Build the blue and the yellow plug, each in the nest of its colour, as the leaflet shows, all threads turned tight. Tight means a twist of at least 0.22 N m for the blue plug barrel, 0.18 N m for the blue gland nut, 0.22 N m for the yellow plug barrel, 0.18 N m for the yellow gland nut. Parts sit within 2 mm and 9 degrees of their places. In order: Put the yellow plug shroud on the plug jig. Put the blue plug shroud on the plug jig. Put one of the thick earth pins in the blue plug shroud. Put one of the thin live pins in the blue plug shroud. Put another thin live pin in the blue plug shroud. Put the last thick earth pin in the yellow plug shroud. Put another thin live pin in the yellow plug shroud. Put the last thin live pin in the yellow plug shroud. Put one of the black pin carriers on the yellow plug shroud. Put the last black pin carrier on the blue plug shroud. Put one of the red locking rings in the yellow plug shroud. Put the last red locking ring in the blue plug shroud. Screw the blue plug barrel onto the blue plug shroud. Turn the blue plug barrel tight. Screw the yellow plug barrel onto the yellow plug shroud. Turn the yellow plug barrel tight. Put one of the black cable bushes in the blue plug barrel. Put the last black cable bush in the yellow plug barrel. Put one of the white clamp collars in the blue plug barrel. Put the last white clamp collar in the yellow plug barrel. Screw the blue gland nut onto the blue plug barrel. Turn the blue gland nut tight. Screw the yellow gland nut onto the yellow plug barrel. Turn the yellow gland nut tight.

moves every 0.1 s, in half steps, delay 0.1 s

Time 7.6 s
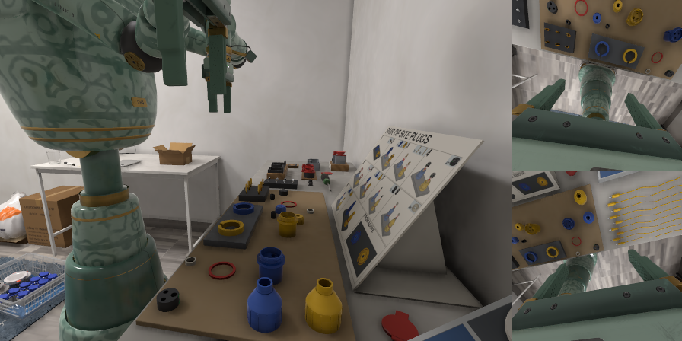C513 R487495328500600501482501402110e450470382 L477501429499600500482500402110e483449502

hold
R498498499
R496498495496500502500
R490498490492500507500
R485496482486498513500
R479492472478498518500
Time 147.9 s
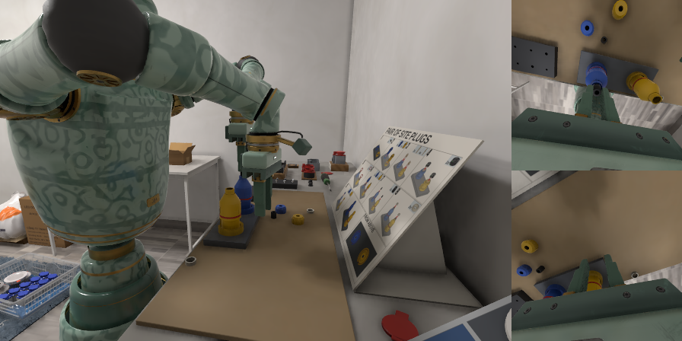C513 R506552377500600500465500406029e464482320 L493541424499600500481499402015e496463493

L499516502
hold
hold
L498500499
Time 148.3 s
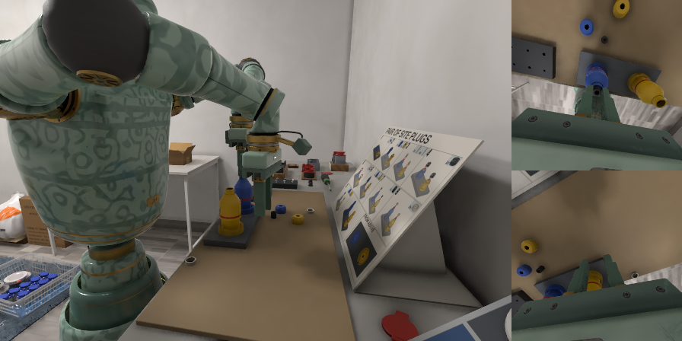C513 R506552377500600500465500406029e464482320 L492544424499600500481499402015e497464493

hold
L498500499501498498510
hold
L500496500500500500500
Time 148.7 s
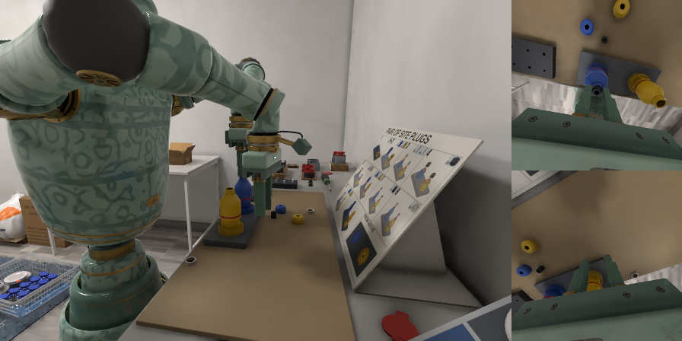C513 R506552377500600500465500406029e464482320 L492544424500600500482500402025e497464493

L502482504
L508466507
L530464517
L553470528500500500503
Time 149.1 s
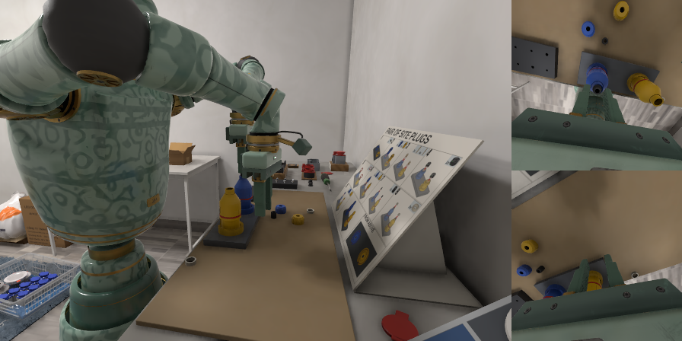C513 R506552377500600500465500406029e464482320 L493541425500600500482500402025e496462494

L576484544
R500500504 L594494553500500500506
R502498517503502499500 L602500556
R507498536503504499500 L602502556
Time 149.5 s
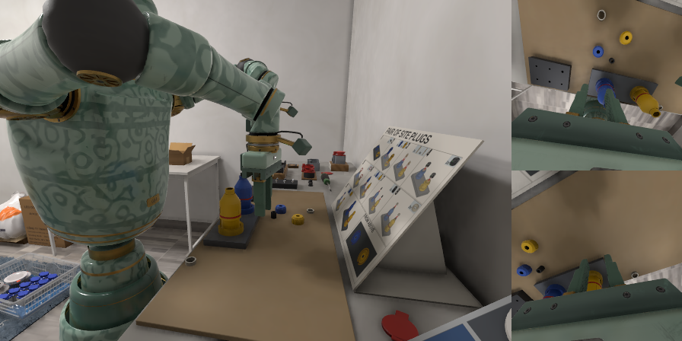C513 R506552377500600500465500406029e464482320 L509537433499600500482500402031e495464503

R513506567500508500500 L604510557
R517516595500510500500 L602524556501500498504
R520530610500512500500 L597550555
R522542616500514500500 L590570549
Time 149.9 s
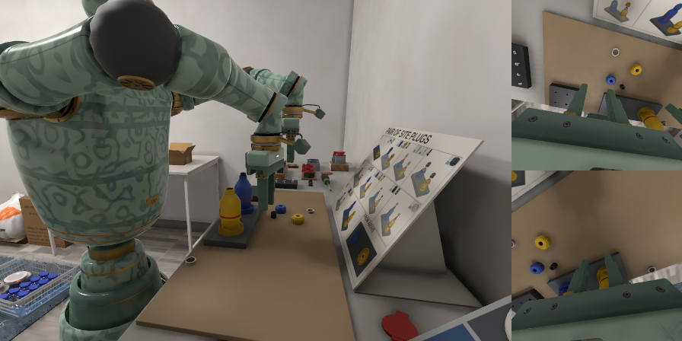C513 R508554391500600501460501408029e470483330 L531539445499600500482500402035e495471507

R521548613501514498500 L567562536
R519546605501512498500 L543544522
R513534579501508498500 L520520509
R508522551501506498500
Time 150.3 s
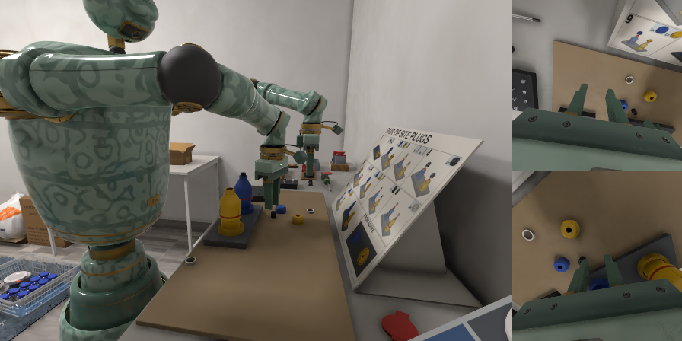C513 R513564415499600500451500413029e478489354 L546552453499600500482500402035e498481505

R503510523
R501502507 L498500499
hold
hold
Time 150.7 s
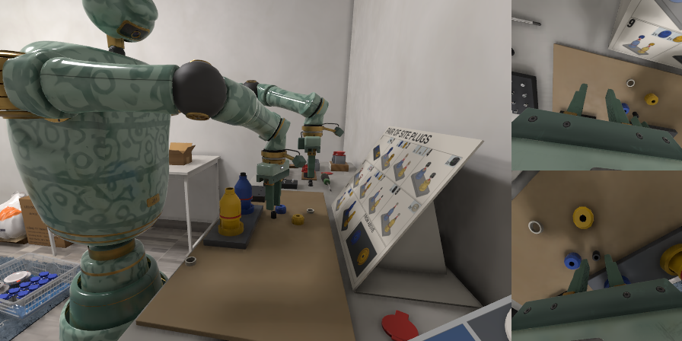C513 R514567421500600501449500414029e479492361 L547553453500600500482500402035e498482505

R501512498
R501524498
R500522500
R498514499
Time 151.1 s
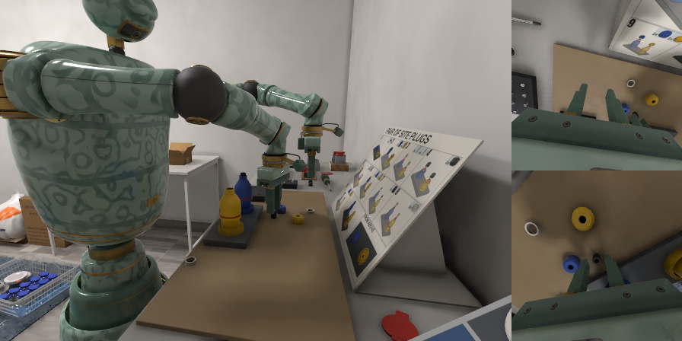C513 R514570421500600501449500414029e478494361 L547553453500600500482500402035e498482505

R498506499
R498500499501500498471
hold
R500498500
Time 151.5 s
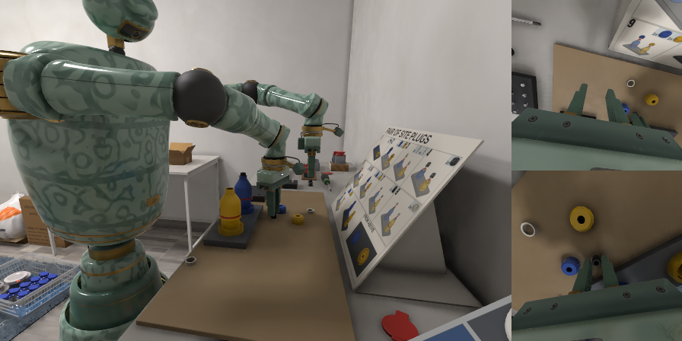C513 R514571421500600501449501414015e478495361 L547553453500600500482500402035e498482505

hold
R498498499
R491484492500496500500
R482466483500494500500
R468438468499488502500
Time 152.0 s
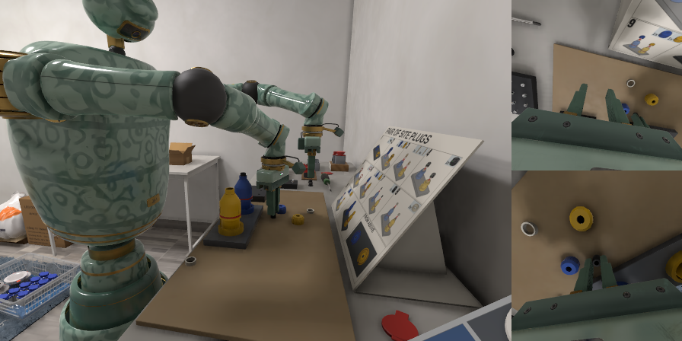C513 R514570421501600501450501413015e478494360 L547553454500600500482500402035e498482505

R454418455499484502500
R443406447499482502500
R439404442499480502500
R438410439499478502500
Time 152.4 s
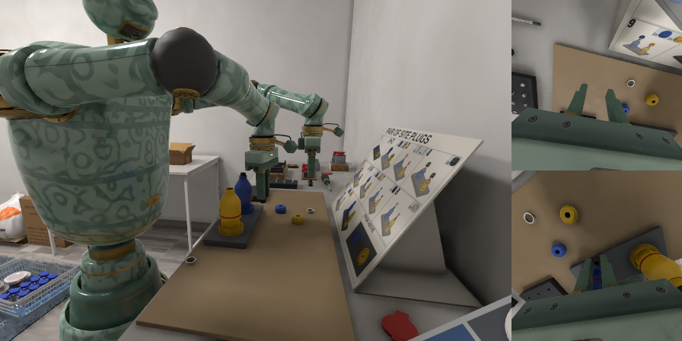C513 R505554412501600501460502408015e476482346 L547553453500600500482500402035e498482505

R440420440499478502500
R442446444498480503500
R446474449498482503500
R459500463499486502500
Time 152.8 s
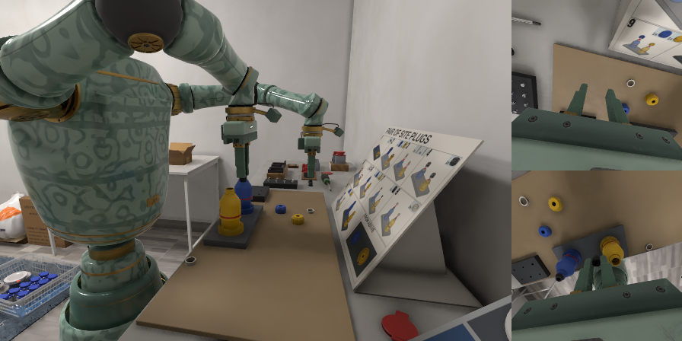C513 R492538399501600501475501403015e468470331 L547553453500600500482500402035e498482505

R474514476499490502500
R488514489
hold
hold
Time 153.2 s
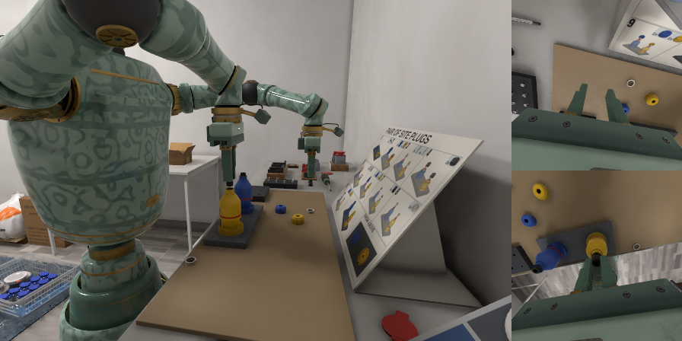C513 R487539393500600501482501402015e465471325 L547553453500600500482500402035e498482505

hold
R499504502
R498508503e504516500
R499510502e504518498
R498512499e501508498
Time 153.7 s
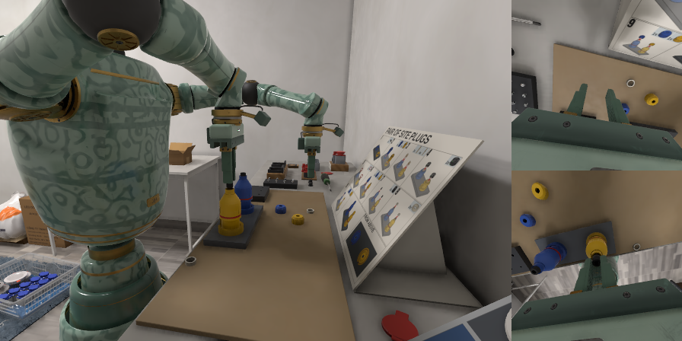C513 R487540393500600500482500402015e466473325 L547553453500600500482500402035e498482505

R498514499e501508498
R497516501
R499510502
hold
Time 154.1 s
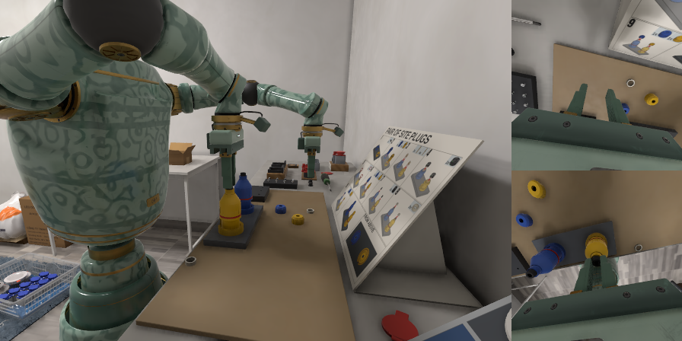C513 R486543393500600501482500402015e466475325 L547553453500600500482500402035e498482505

hold
R500500500501500498510
hold
hold
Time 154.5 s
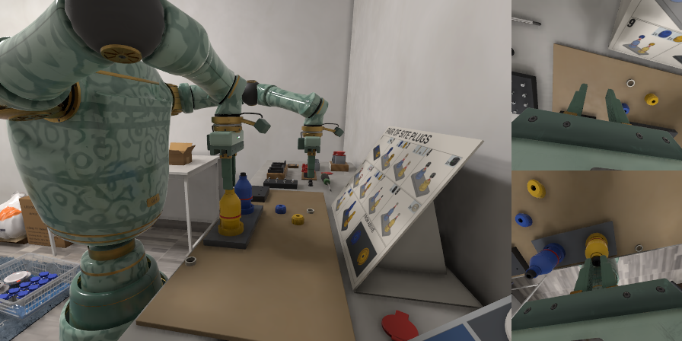C513 R486544393500600501482501402016e466475324 L547553453500600500482500402035e498482505

hold
R497496501 L499500497
R495480497 L496506486
R493466489500500500503 L493516471
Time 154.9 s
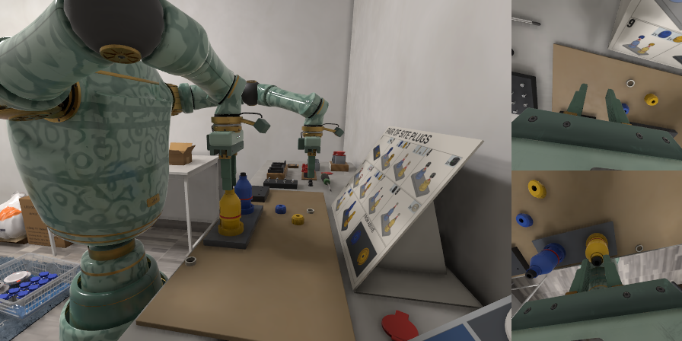C513 R486543393500600501482501402025e466475324 L547553453500600500482500402035e498482505

R481466469 L487532449
R466476446500500500507 L485544429
R452508422 L483550417
R444540408499500502510 L484548419
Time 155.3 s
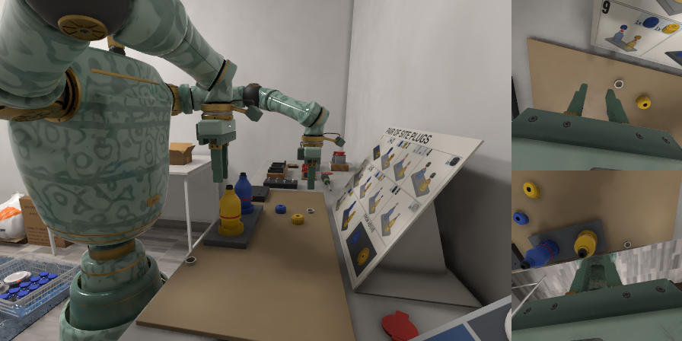C513 R481537385501600501482501402025e460471318 L545561441500600500482500402035e500486497

R442572412 L488538440
R449592423500500500506 L493524464
R467598449 L497510485
R483592474
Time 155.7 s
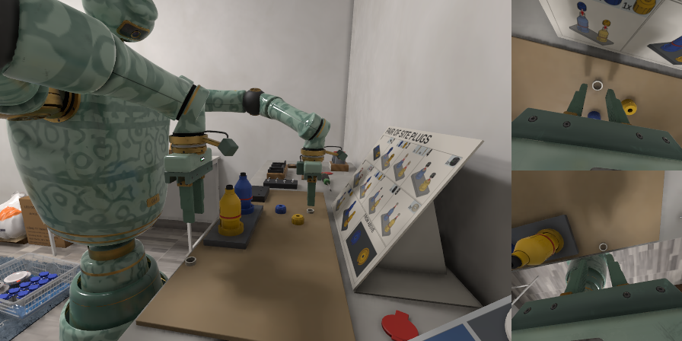C513 R471554367500600502482502402035e446482301 L543568429500600500482500402035e501491486

R492568491
R497542498
R498520499
hold
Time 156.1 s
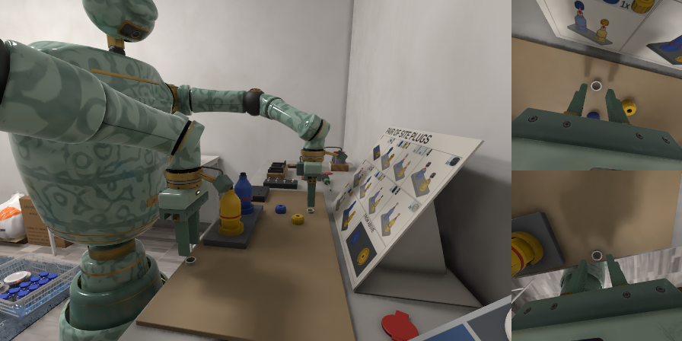C513 R469568365500600501482501402035e443492299 L543568429500600500482500402035e501491486

hold
hold
L499520502
L499538502
L497532501
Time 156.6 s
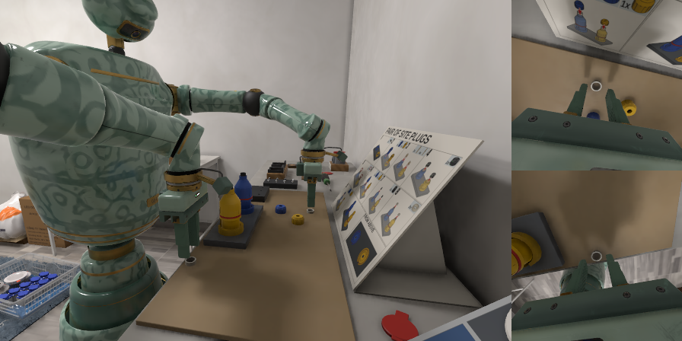C513 R469568365500600501482501402035e443492299 L543570429500600500482500402035e501492486

L500516500
L500506500
L498502499500500500465
hold
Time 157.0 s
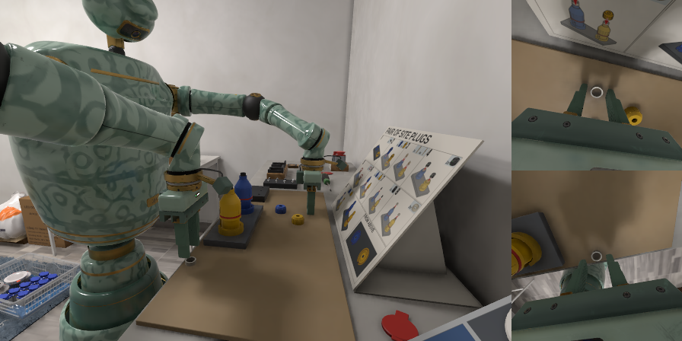C513 R469568365500600501482501402035e443492299 L543575430500600500482500402035e501495485

hold
hold
L497496501
L488486500
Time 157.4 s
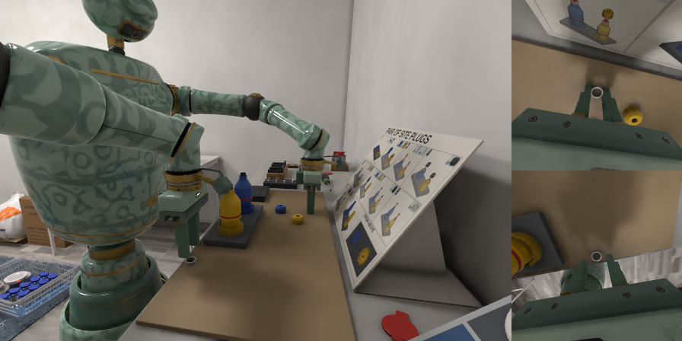C513 R469568365500600501482501402035e443492299 L542575429500600500482500402020e501496485

L476472498
L456450496e500452525
L437430494
L420418491499500502500
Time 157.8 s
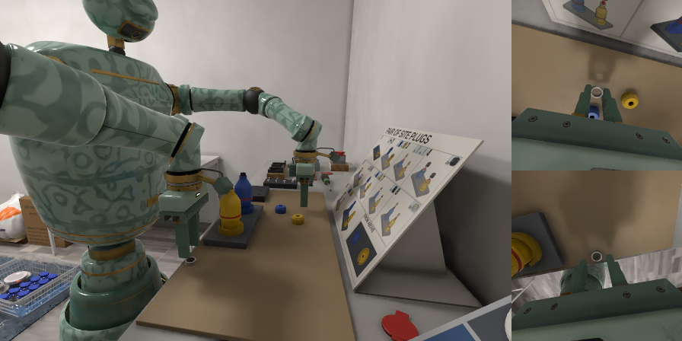C513 R469568365500600501482501402035e443492299 L536567429501600500482500402020e501490488

L411414491
L406412491
L406414491
L408426491
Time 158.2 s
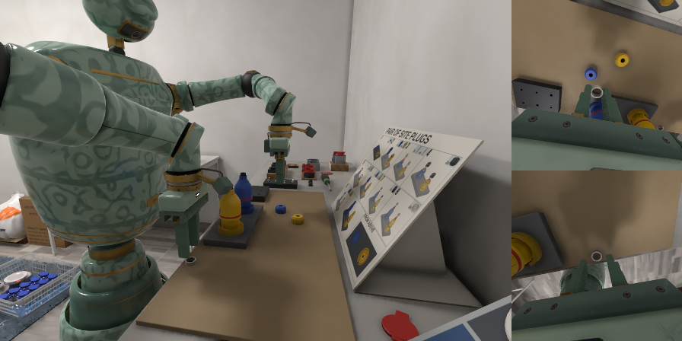C513 R469568365500600501482501402035e443492299 L517549427501600499482499402020e499475495

L409438490
L415462491
L426486492
L446506494
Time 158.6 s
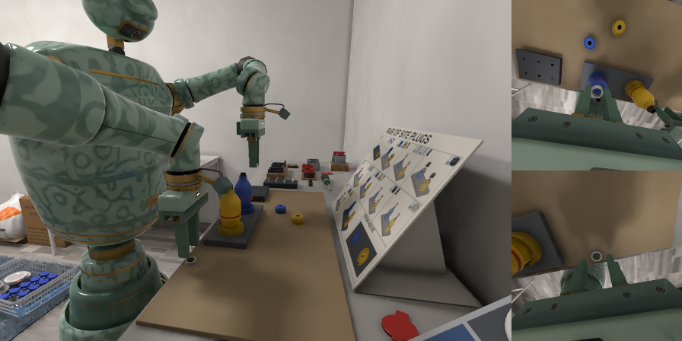C513 R469568365500600501482501402035e443492299 L498538425500600500482500402020e496463496

L466516495
L483512497
hold
hold
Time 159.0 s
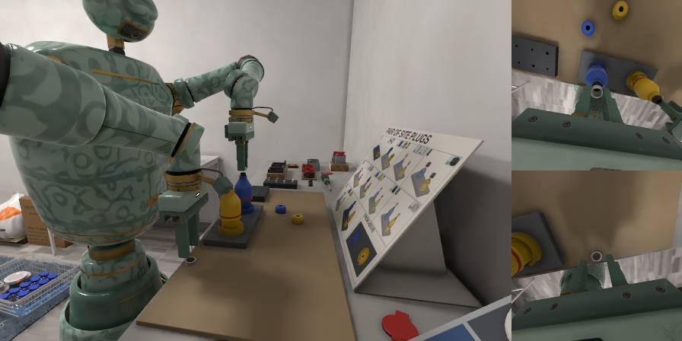C513 R469568365500600501482501402035e443492299 L492540424500600500482500402020e496462494

R499520502 L500504500
R501538503498502499500 L501510498
R500534500 L501514498
R500518500500500500500 L500512500
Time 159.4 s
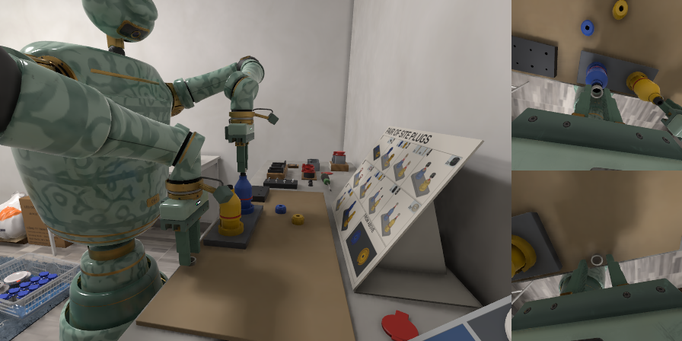C513 R469573365501600500481501402035e444495300 L492542424499600500482500402020e496463494

L497512501
L497510501
L499506502500502500500
hold
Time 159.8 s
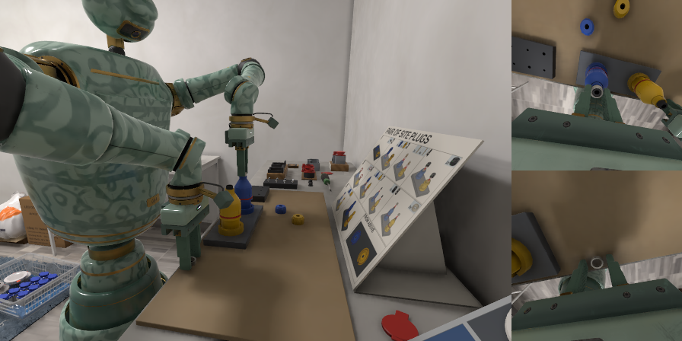C513 R469574365500600501482501402035e444497300 L492544424499600500482500402020e497465493

hold
R500500500500500500465 L500500500500500500510
hold
hold
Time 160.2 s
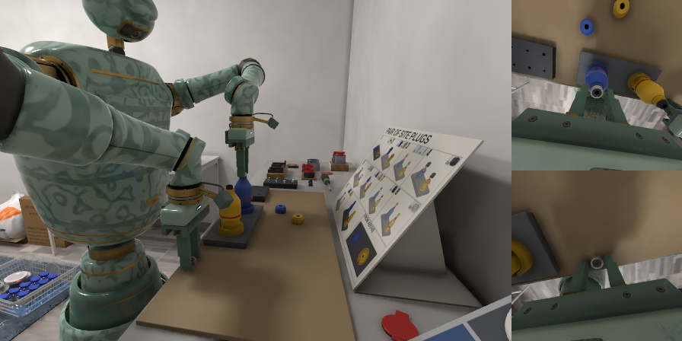C513 R469574365500600501482501402020e444497300 L492544424499600500481500402030e497465493

hold
L500496500
L500482500500498500500
R497496501 L503466502500494500503
R497482501 L518464505500486500500
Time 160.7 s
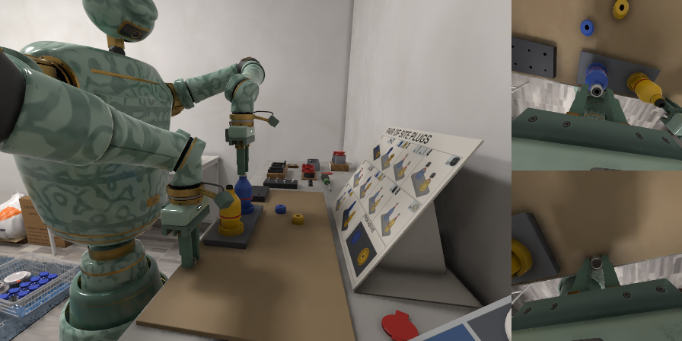C513 R469574365500600501481501402020e444497300 L493542424499600500482500402032e496464493

R500464500 L534474508500476500504
R502438504 L550506513500464500500
R507414511 L560538516500456500505
R517404530 L565568516500454500500
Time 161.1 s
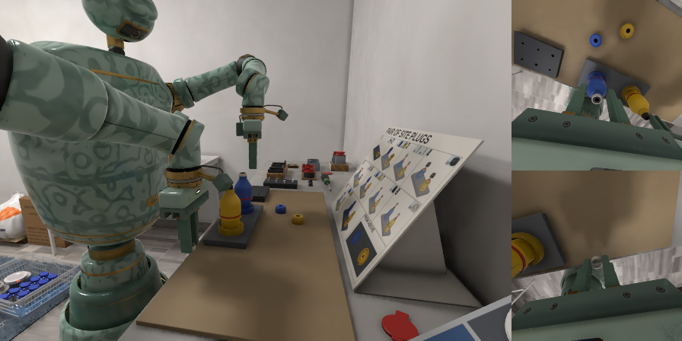C513 R470564366501600501482501402020e444492300 L501540426499600500503500400043e495461495

R530402552 L565588516501452498504
R545406571 L562596517501454498500
R551414584 L557590514500458500500
R550438586 L542568510498468499500
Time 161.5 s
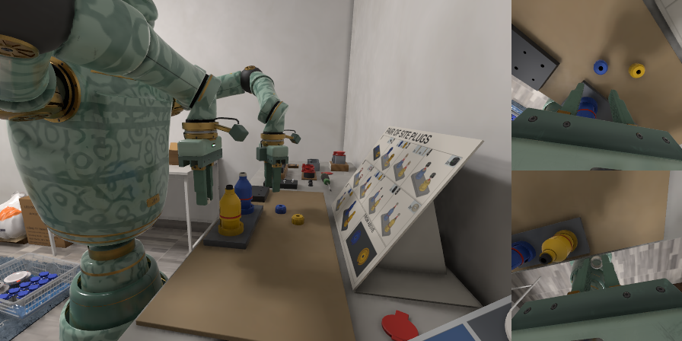C513 R477544378500600500482500402020e452477308 L515559430499600500537501407046e499471494

R546468577e553484572 L526544508499480497500
R535498556e541508553 L512520502
R521516535e525512533 L503506499
R509516517e513512517
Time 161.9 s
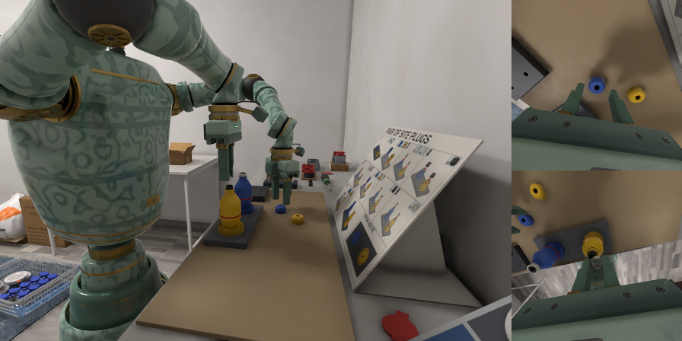C513 R486539392500600500482500402020e464471323 L520567431500600500549500413046e500478492

hold
hold
hold
R498504499 L500520500
